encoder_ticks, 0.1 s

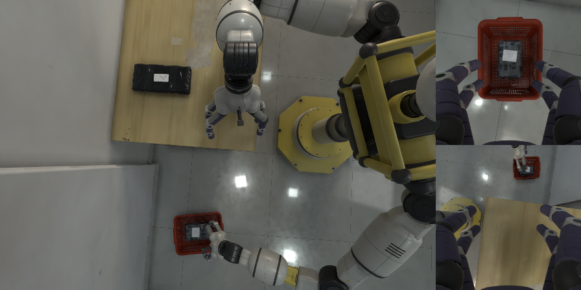R joints 93 28 -52 102 -82 102 -96, 666 -75 848, 6 41 -91, 99 -14 0, 163, tips 29 -94 235, 29 94 235, -29 94 235, -29 -94 235. L joints 61 45 -75 72 -124 49 -64, 921 514 206, 43 -2 -90, -12 -99 -3, 138, tips 29 82 235, 29 -82 235, -29 -82 235, -29 82 235. Torso joints 268. Camera 769 44 1769, -2 -7 -100, -98 21 1
3103,2366,1453,3211,1116,3207,956,163,29,-94,235,29,94,235,-29,94,235,-29,-94,235,2737,2563,1193,2870,640,2607,1321,138,29,82,235,29,-82,235,-29,-82,235,-29,82,235,268

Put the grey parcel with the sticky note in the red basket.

3104,2365,1452,3210,1115,3208,956,163,29,-95,235,29,95,235,-29,94,235,-29,-95,235,2749,2585,1199,2906,661,2635,1317,138,29,82,235,29,-83,235,-29,-81,235,-29,82,235,268
